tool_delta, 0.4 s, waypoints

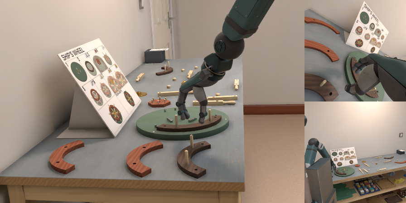R 90 340 1106, -3 100 0, -66 -2 75, 46, tips 16 16 124, 24 77 126, 6 77 125. Base. Camera 417, -2 25 97, 100 7 0

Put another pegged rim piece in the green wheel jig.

R587450511500483454501t500500500i500500500m500500500 B500500500
